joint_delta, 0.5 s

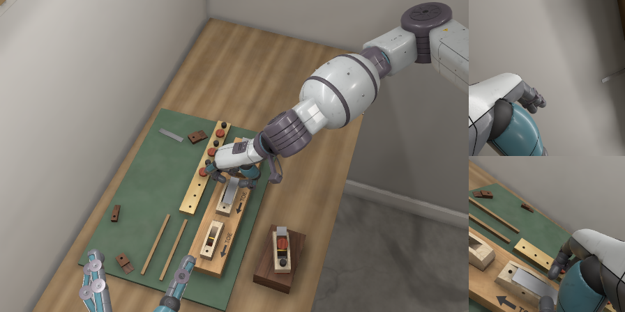R joints 74 57 -81 121 33 -66 67, 622 -176 75, 1 0 -100, 99 12 1, 16, tips 25 33 134, 26 84 135, 9 54 93. L joints 18 30 11 131 68 -38 76, 610 221 428, 33 -93 17, -94 -34 1, 119, tips 22 14 152, 30 -130 154, 6 -130 154. Torso joints 534. Base. Camera 369 444 1130, 22 -54 -81, -92 -38 1

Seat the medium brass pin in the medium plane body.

R493498499497492504502496t500505500i500500500m500500500 B500500500
